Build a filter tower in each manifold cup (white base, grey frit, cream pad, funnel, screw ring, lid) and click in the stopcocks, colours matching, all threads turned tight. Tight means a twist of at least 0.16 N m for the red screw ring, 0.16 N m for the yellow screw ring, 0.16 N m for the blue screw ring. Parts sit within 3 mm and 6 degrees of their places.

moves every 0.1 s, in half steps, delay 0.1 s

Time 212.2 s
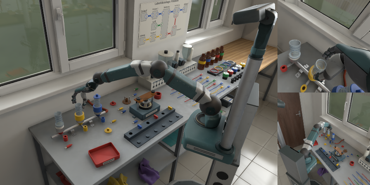C531 R418704544483596476419500558067t515506624i522588626m504588626e534628522

R559482487506490496500
R576512484511484494500
R581532482515478491500
R577542485518476491500
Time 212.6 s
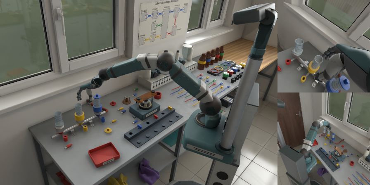C531 R429699542486597480415499553067t515506624i522588626m504588626e542616520

R570556486518476491500
R564572486515478491500
R560582486515480491500
R561586486512482492500
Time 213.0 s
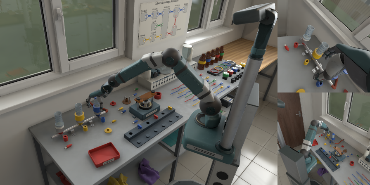C531 R445710539494599491407498538067t515506624i522588626m504588626e547610518

R561584486511484494500
R561584486509488495500
R553576489506492496500
R541562492
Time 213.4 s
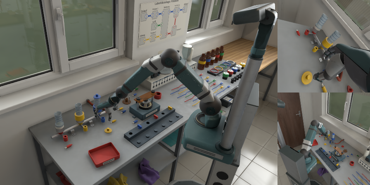C531 R458728537499600499404499526067t515506624i522588626m504588626e546612519

R524542496
R510524498
R502512501
hold
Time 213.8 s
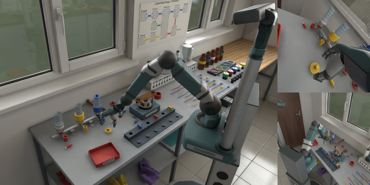C531 R464738536500600500403500525067t515506624i522588626m504588626e543614519

hold
hold
R498510499t500512500i499490500m500488500
R497524501
R497534501t500511500i500490500m500488500
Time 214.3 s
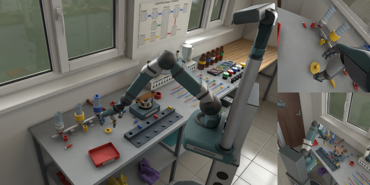C531 R464739536500600500403500525062t515508624i521585626m504585626e543615520

R499534502t500503500
R500526500t500502500i500494500
R500514500t500503500
Rt500501499i500497499m500499499
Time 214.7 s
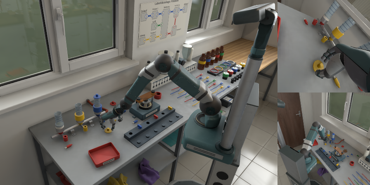C531 R463746536500600500403500525041t515518624i521575626m504573626e540620520

Rt501508499i500494499m500497499
Rt500502500i500500499m500500499
Ri500502500m500501500
Rt500503501i500497501m500496501
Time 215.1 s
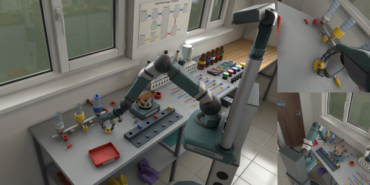C531 R463746536500600500403500525033t515523624i521570625m504572625e539620521

Rt500504500i500497500m500496500
R500502500t500505500i500495500m500495500
Rt500505500i500494500m500495500
Ri500496500m500495500
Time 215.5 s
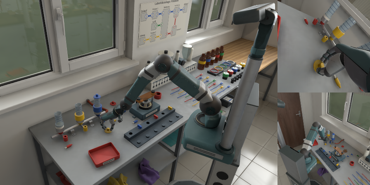C531 R463746536500600500403500525027t515526624i521568625m504568625e539620521

Rt500504500i500495500m500495500
Rt499504500i500495500m500495500
Rt499504500i500495500m500495500
Rt500504500i500495500m500495500
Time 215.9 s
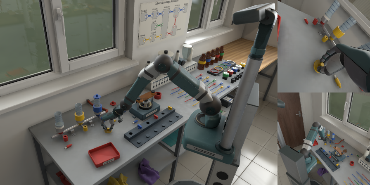C531 R463746536500600500403500525015t515531624i521561626m504561625e539620521

Rt500505500i500496500m500496500
Rt501504499i500497499m500500499
Rt501508497i500495497m500499498
Rt501513495i499492496m500497498
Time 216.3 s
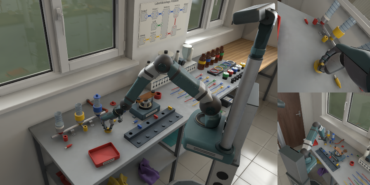C531 R463746536500600500403500525010t515533625i521558626m504558626e539620521

Rt501510497i499493498
R500496500t501507498i499495499
R500480500m500497499
R500458500i500494498
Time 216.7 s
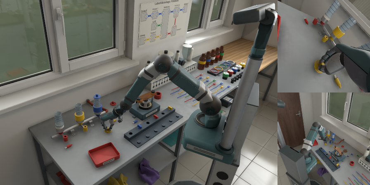C531 R463746536500600500403500525008t515535624i521558625m504558625e539620521

R500434500
R493418501
R473416505
R450422508
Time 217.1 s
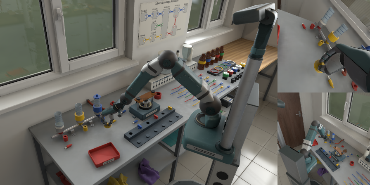C531 R463734536500600500403500525008t515535624i521558625m504558625e545613519

R433426511501498498500
R429424511
R426422512
R426422512499500502500
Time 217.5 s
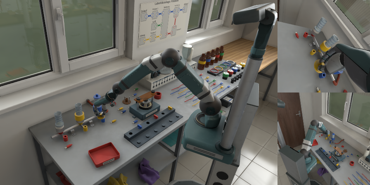C531 R451718538501600500403501524008t515535624i521558625m504558625e547611518

R426426512
R426426512
R423428513502498501500
R423434513
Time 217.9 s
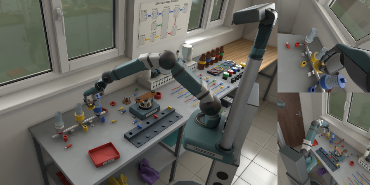C531 R433700541500600500403500524008t515535624i521558625m504558625e541617519

R432456513
R442478511
R457506507
R472526504
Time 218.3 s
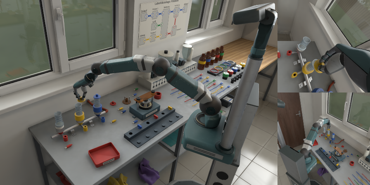C531 R421692543500600500403500523008t515535624i521558625m504558625e535626520

R486526502
R495516502
hold
R500502500500500500500
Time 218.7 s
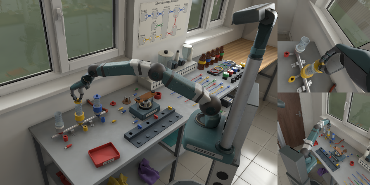C531 R417697543500600500403500523008t515535624i521558625m504558625e532633521

hold
hold
R500508500
R499516497
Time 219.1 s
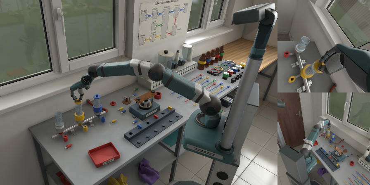C531 R417697543500600500403500523008t515535624i521558625m504558625e531633521

R499524497
R500524500
R502518501
hold
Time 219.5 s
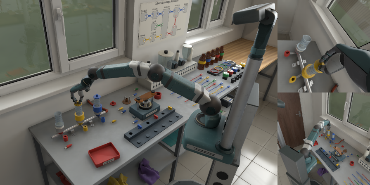C531 R417701543500600500403500523008t515535624i521558625m504558625e531634521

R500502500
hold
hold
Rt501509497i499493497m501498499
Rt500507498i499495498
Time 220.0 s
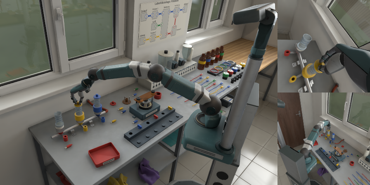C531 R417702543500600500403500523008t515535624i521557625m504558625e531634521

Rt500502500i500499500m500499500
R500500500t500499500i500501500m499501500
Rt500497500i500503500m499503500
Rt500495500i500505500m500505500
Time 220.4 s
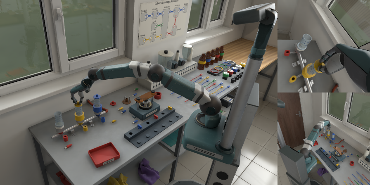C531 R417702543500600500403500523011t514533624i521558625m503559625e531634521

Rt501490500i500512500m500511500
R500498500t501493500i500509500m501508500
hold
hold
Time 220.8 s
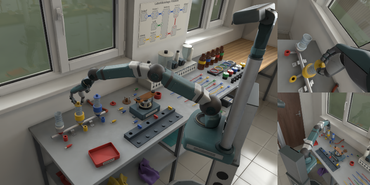C531 R417702543500600500403500523029t515525624i521569625m504569625e531634521

R504480506t500489500i500511500m500511500
R512464517500502500500t500478500i500522500m500523500
R529460538500506500500t500479500i500520500
R545470560500510500500m500512500
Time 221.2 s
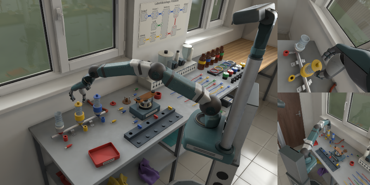C531 R418698545500600500403500524061t515510625i521585626m504585625e532632521

R557478577500514500500
R566484586500516500500
R572488588500516500500
R576492588500516500500
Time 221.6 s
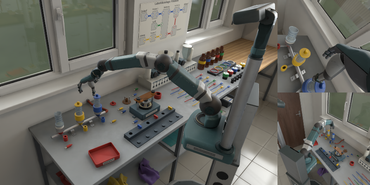C531 R431693561500600500406500533076t515501624i521592625m504592625e539622526

R577504586501516498500
R578514584499518497500
R578520584498518499500
R580520583500518500500
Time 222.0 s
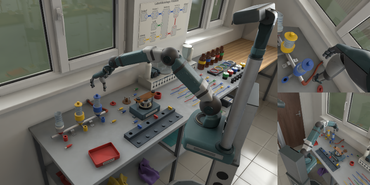C531 R446695578500600499411500545076t515501624i521592625m504592625e548614531

R584518581500516500500
R586518577501518498500
R586520575500518500500
R588520576500518500500
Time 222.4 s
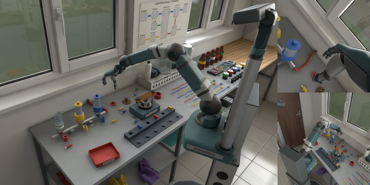C531 R463699594500600500417500556076t515501624i521592625m504592625e555610536

R592520573501518498500
R593518571501518498500
R593518570500520500500
R595520566500520500500
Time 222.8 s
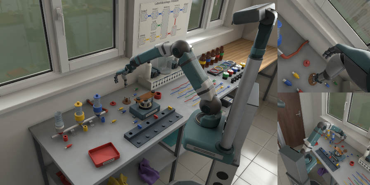C531 R482703609500600500425500567076t515501624i521592625m504592625e562607541

R596520564500520500500
R599520563501520498500
R599520561501520498500
R601520558501520498500
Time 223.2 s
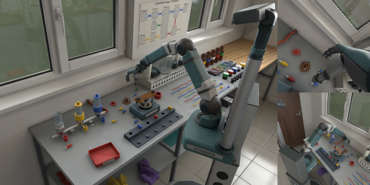C531 R501707622500600500436500577076t515501624i521592625m504592625e569606546

R603518554500520500500
R603518554500520500500
R599526548500518500500
R593536543501518498500
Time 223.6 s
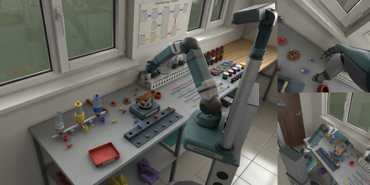C531 R521711633500600500448500585076t515501624i521592625m504592625e576605550

R588552538500516500500
R586564538500516500500
R587572536500516500500
R584572532500516500500
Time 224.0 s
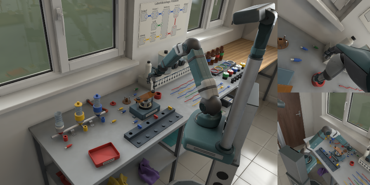C531 R539722641500600500459500591076t515501624i521592625m504592625e581608557

R568562525500512500500
R549550518500510500500
R528534511
R512518503
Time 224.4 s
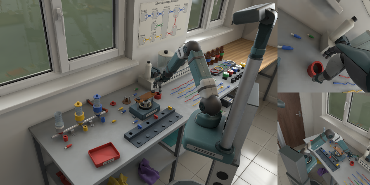C531 R551735646500600500467500594076t515501624i521592625m504592625e584615565

R504506500
hold
hold
hold
R501512503
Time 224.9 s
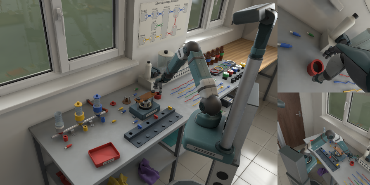C531 R552736646500600500467500594076t515501624i521592625m504592625e584616566

R501524503
R501532503
R500532500
R500524500
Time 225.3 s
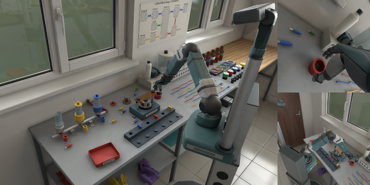C531 R552741646500600500467500594076t515501624i521592625m504592625e584619568

R500514500
hold
hold
hold
Rt500513500i500488500m500488500
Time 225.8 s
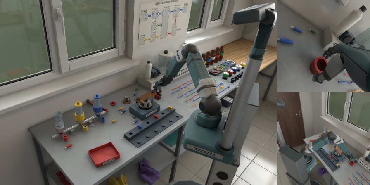C531 R552744646500600500467500594076t515501624i521592625m504592625e583621570

hold
Rt500512500i500488500m500488500
Rt500509500i500495500m500495500
Rt500501500i500499500m500500499
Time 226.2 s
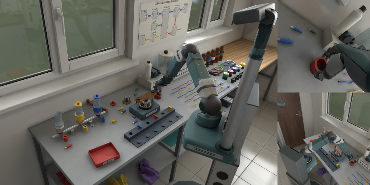C531 R552744646500600500467500594055t515511624i521581626m504581626e583621570

Rt500505500i500497500m500500499
Rt501509499i500494499m500498499
Rt501510499m500497500
R500490500t501511499i499493499m500495500
R500470500i499492500
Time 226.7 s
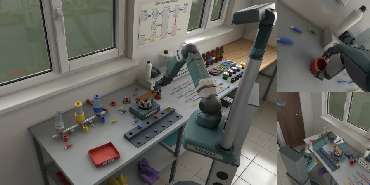C531 R552744646500600500467500594054t515512624i522581625m504581625e583621569

R500444500
R498422499
R487412490500496500500
R468414474500492500500
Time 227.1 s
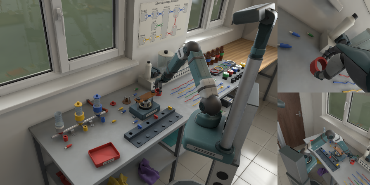C531 R552733646500600500467500594053t515512624i521580626m504580625e585615565

R453416463500490500500
R446416460498488499500
R444414459498488499500
R445414457500488500500
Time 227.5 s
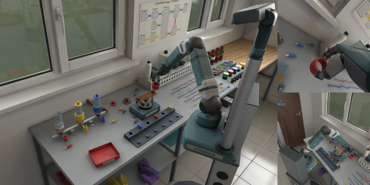C531 R544715640500600500461500592053t515512624i521580626m504580625e585604554

R445416457500488500500
R445416457500486500500
R448428460498488499500
R452450465498490499500
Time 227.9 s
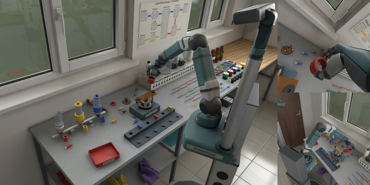C531 R532696630500600501451500587053t515512624i521580626m504580625e586596540

R461482471500492500500
R468514479500492500500
R477528483
R489524490
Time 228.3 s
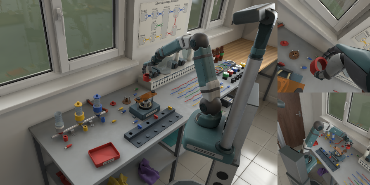C531 R525693625500600500446500584053t515512624i521580626m504580625e584595538

R495510496t499511499
R498502499
hold
R500500500500500500500
